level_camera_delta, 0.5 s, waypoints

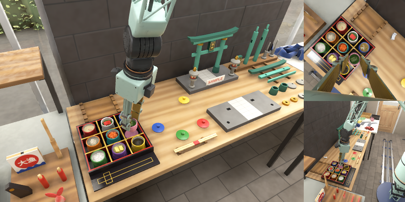R -74 572 544, -15 99 9, 49 0 87, 51. Base. Camera 1468, 1 66 75, 100 -1 0

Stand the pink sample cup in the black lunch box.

R500520501500500500492 B500500500
